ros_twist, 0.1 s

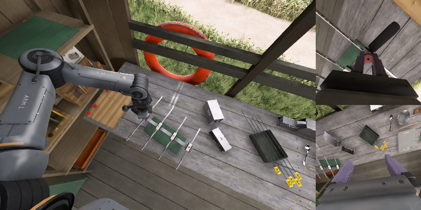R 538 -525 488, 1 1 -100, -10 -100 -1, 94. L 425 198 124, 0 0 -100, 93 36 0, 25. Base. Camera 217 25 802, 40 18 -90, 40 -91 0

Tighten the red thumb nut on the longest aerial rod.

right_twist: {linear: {x: 0.000, y: 0.000, z: 0.000}, angular: {x: 0.00, y: 0.00, z: 0.00}}
right_gripper: {position: 0.094}
left_twist: {linear: {x: 0.003, y: 0.003, z: -0.001}, angular: {x: 0.01, y: 0.01, z: -2.10}}
left_gripper: {position: 0.016}
cmd_vel: {linear: {x: 0.000, y: 0.000}, angular: {z: 0.00}}
